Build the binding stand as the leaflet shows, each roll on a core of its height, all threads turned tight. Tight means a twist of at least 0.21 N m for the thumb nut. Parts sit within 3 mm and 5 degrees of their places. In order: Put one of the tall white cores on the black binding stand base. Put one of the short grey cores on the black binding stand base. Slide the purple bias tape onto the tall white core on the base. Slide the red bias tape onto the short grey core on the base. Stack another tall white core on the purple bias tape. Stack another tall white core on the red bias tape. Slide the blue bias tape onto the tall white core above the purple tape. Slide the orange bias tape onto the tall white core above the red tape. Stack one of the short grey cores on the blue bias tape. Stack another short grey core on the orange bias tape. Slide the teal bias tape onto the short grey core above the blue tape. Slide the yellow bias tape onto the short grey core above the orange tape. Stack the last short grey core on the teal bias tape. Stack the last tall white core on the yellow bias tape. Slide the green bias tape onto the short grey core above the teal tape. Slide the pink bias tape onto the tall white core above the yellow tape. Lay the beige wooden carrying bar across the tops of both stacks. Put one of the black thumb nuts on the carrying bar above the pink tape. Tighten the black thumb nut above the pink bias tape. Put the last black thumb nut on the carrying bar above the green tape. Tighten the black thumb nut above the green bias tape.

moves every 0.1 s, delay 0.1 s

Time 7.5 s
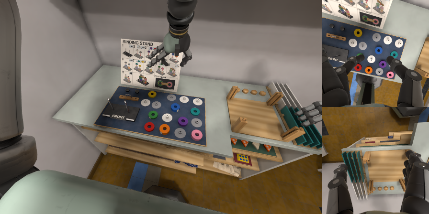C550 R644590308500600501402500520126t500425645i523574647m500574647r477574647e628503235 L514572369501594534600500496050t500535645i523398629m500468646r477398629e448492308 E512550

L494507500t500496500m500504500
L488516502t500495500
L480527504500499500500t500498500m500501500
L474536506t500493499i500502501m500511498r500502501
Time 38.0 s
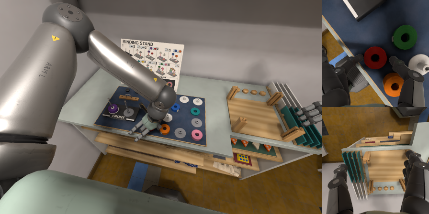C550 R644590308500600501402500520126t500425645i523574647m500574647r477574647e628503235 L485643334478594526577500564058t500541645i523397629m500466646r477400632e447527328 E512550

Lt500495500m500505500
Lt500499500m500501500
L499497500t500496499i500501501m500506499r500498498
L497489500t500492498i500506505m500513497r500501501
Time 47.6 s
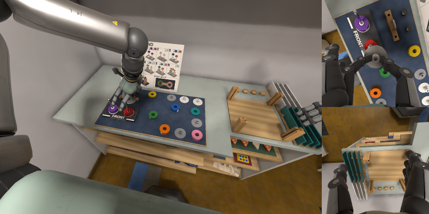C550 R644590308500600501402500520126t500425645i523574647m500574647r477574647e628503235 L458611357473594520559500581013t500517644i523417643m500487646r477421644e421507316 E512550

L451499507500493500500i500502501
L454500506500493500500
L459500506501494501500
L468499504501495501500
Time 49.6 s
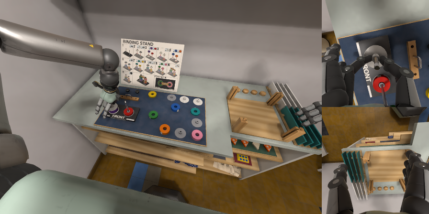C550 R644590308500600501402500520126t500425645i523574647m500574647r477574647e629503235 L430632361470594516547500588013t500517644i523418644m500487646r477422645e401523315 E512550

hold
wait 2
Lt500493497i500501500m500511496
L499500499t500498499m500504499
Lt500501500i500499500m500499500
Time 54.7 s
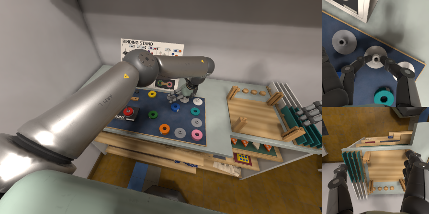C550 R644589308500600501402500520126t500425645i523574647m500574647r477574647e628502235 L537642386494594534598500519015t500519645i523397629m500486647r477397629e485548321 E512550

L498498499t500495498i500503503m500510496r500502502
L497489498t500491496i500506505m500515493r500506505
L492479497i500506505m500515493r500508506
L480472493500498500500t500489496i500506505m500516493r500507505
L467470487500496500500i500506505r500506505
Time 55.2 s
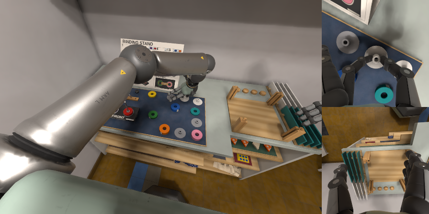C550 R644590308500600501402500520126t500425645i523574647m500574647r477574647e628503235 L536638386494594534598500519013t500518645i523402633m500488646r477403634e482544322 E512550

L458472485500494500500i500506505r500507504e458470511
L454476484499493500500i500506504r500507504
L453479483499493500500r500504502e458477505
L453481483499493500500i500503502e460477501
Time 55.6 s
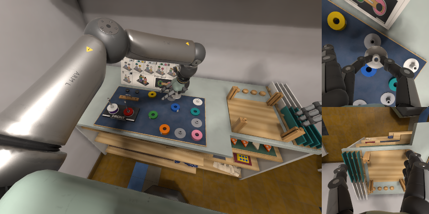C550 R644590308500600501402500520126t500425645i523574647m500574647r477574647e628503235 L520626380491594534596500527013t500518645i523409639m500488646r477413641e464532327 E512550

L453481483499493500500i500504502e464471495
L453480483499493500500e465473493
L453480483499493501500
L452482484500493501500i500504502e463481491
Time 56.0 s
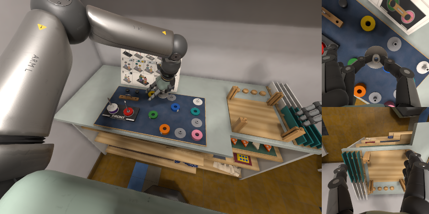C550 R644590308500600501402500520126t500425645i523574647m500574647r477574647e628503235 L500618373488594532593499537013t500518645i523414642m500488646r477416643e445519325 E512550

L452486484500493500500e464479487
L450489483499493500500i500505502e462485487
L450493482499493500500e460493488
L450497482499493500500i500503501
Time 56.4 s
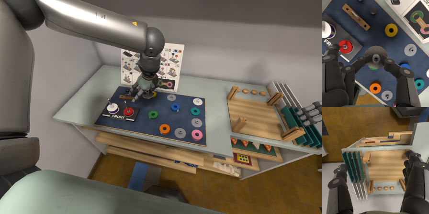C550 R644590308500600501402500520126t500425645i523574647m500574647r477574647e628503235 L476611365484594531588499547013t500518645i523419644m500488646r477416643e423511319 E512550

L452499483500494500500
L457499485500494501500
L468500489499495501500
L479500493
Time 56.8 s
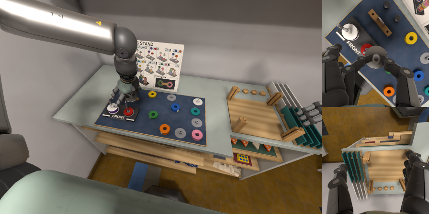C550 R644590308500600501402500520126t500425645i523574647m500574647r477574647e629503235 L459611359482594529584499554013t500518645i523421644m500488646r477416643e410512314 E512550

L489500495500499500500
L496499498500499500500
hold
hold
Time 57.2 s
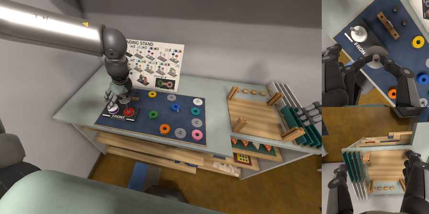C550 R644590308500600501402500520126t500425645i523574647m500574647r477574647e629503235 L453611357481594528582500557013t500518645i523421644m500488646r477416643e404512312 E512550

L499503498
L498506498
L498507499
L499508499
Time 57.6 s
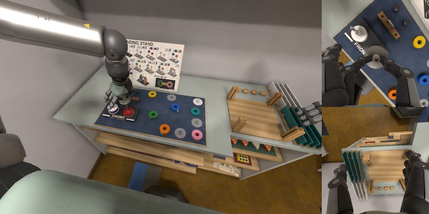C550 R644590308500600501402500520126t500425645i523574647m500574647r477574647e628503235 L453612357481594528582500557013t500518645i523421644m500488646r477416643e405513313 E512550

L500514499
L500520499e506508508
L499527499e507510509
L499533499
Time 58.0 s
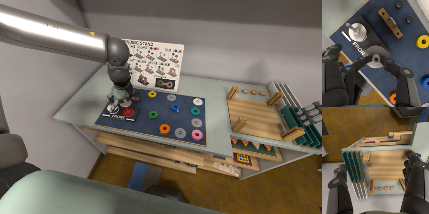C550 R644590308500600501402500520126t500425645i523574647m500574647r477574647e629503235 L453618357480594528582500557013t500518645i523421644m500488646r477416643e406516315 E512550

L500532499
L499527499
L499519499
L499510499e500511504
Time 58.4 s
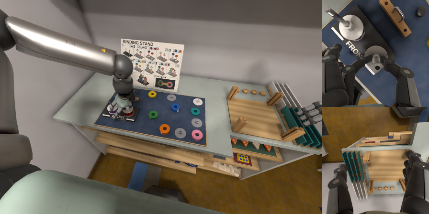C550 R644590308500600501402500520126t500425645i523574647m500574647r477574647e628503235 L453632356480594528582500557013t500518645i523421644m500488646r477416643e408523319 E512550

L500504499e499509503
hold
hold
hold
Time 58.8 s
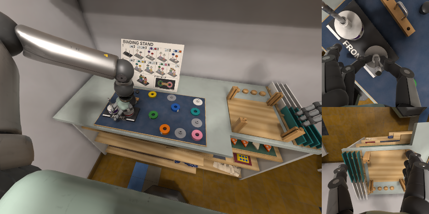C550 R644590308500600501402500520126t500425645i523574647m500574647r477574647e629503235 L453635357481594528582500557013t500518644i523421644m500488646r477416643e408526320 E512550

L499500499t500492497i500501501m500512495r500496498
Lt500497499i500501500m500504499r500499499
L499499499t500501500i500500499m500499500r500501500
Li500499500
Lt500501500i500499500r500503502
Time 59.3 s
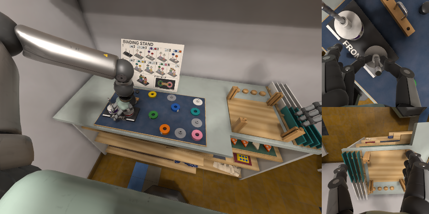C550 R644590308500600501402500520126t500425645i523574647m500574647r477574647e628503235 L453635357481594528582500557015t500519645i523422645m500486647r477416643e408526320 E512550

L499498499t500501500m500499500r500501501
L499488499t500503500i500496498m500496500r500499500
L499476500t500508500i500489494m500490500r500490494
L501463500t500510500i500486492m500489500r500487491
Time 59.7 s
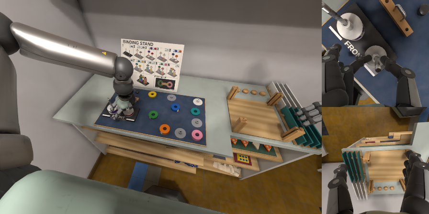C550 R644590308500600501402500520126t500425645i523574647m500574647r477574647e629503235 L453631356481594528582500557020t500521645i523419644m500483647r477416643e407525319 E512550

L505456500t500512500i500487491m500488500r500491494
L517466501500499500500t500512500i500488491m500489500r500489491
L531480504t500512500i500491493m500489500r500492493e532486507
L543496506500498501500t500512500m500488500r500494495e547491514
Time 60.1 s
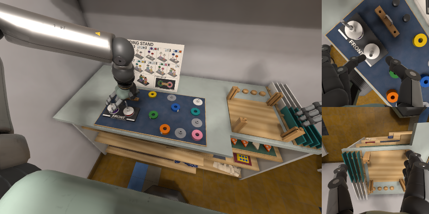C550 R645590309500600501402500520126t500425645i523574647m500574647r477574647e629503236 L459616358481594528582499557047t500534645i523403633m500469647r477403634e408517317 E512550

L550506507500497500500t500513500i500496497m500488500r500495496e558492514
L552512507500497500500t500512500m500489500e561499513
L551514507500497500500t500508500e558509512
L551516507500497500500t500503500e555516511
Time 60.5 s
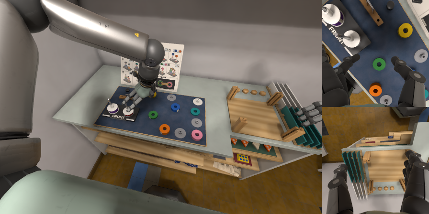C550 R644590308500600501402500520126t500425645i523574647m500574647r477574647e628503235 L480619361479594527579501561074t500547645i523397629m500456647r477397629e431513322 E512550

L551516507500498499500e554518507
L550516507501498499500
L550516507501497499500
L548515507500497500500
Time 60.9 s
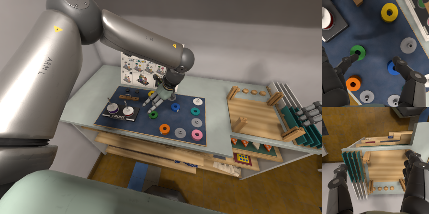C550 R644590308500600501402500520126t500425645i523574647m500574647r477574647e628503235 L503627364478594526577500564078t500549645i523397629m500454647r477397629e455521325 E512550

L544514506500498500500
L533511504501499499500
L521507502501499499500
L509502501
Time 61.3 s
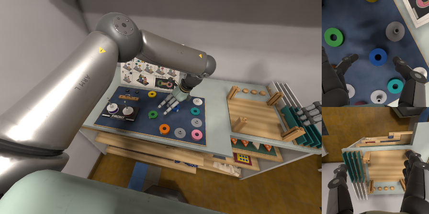C550 R644590308500600501402500520126t500425645i523574647m500574647r477574647e628503235 L521633367477594525574501567078t500549645i523397629m500454647r477397629e477531322 E512550

L502500500
hold
hold
L499505499t500497500m500501500
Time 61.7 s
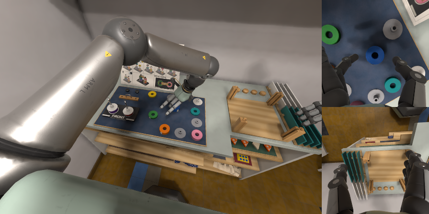C550 R644590308500600501402500520126t500425645i523574647m500574647r477574647e628503235 L522633367477594525574500567078t500549645i523397629m500454647r477397629e478532322 E512550

L498511499t500494500m500504500
L498515499
L498517499m500505500
L499515499m500505500
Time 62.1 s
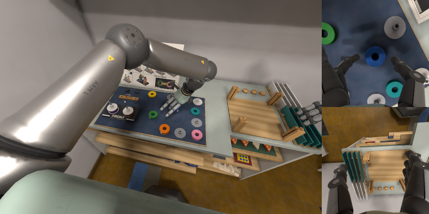C550 R644590308500600501402500520126t500425645i523574647m500574647r477574647e628503235 L522638367477594525574500567070t500545645i523397629m500457647r477397629e478535322 E512550

L499510500t500496500m500505500
L499505500t500496500m500505500
L498503499t500495500m500505500
Lt500495500m500505500
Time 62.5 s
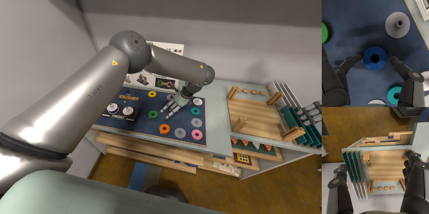C550 R644590308500600501402500520126t500425645i523574647m500574647r477574647e628503235 L522643367477594525574500567061t500541645i523397629m500463647r477397629e479538323 E512550

L498501499t500495500m500505500
Lt500495500m500505500
Lt500495500m500506500
Lt500498499m500503499
L499497499t500495499i500503503m500509498r500502502
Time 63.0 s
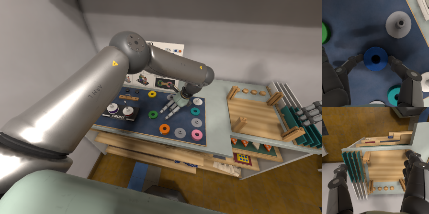C550 R644590308500600501402500520126t500425645i523574647m500574647r477574647e628503235 L522643367477594525574500567051t500536645i523397629m500467647r477397629e479539323 E512550

L497489499t500491498i500506505m500516496r500505504
L492479498t500489498i500506505m500517496r500508506
L478472497500498500500t500488498i500506505m500517496r500506505
L463469497500496500500i500506505r500506505
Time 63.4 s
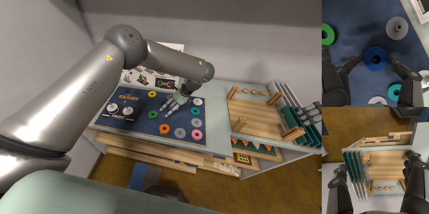C550 R644590308500600501402500520126t500425645i523574647m500574647r477574647e628503235 L519637367477594525574500567049t500536645i523403634m500469646r477404634e477535323 E512550

L454472497500495500500t500488498i500506505r500507505e461475506
L451477497500494500500i500506504e459477504
L451480497500494500500e462476499
L450481496499494500500i500503502r500505503e464474495
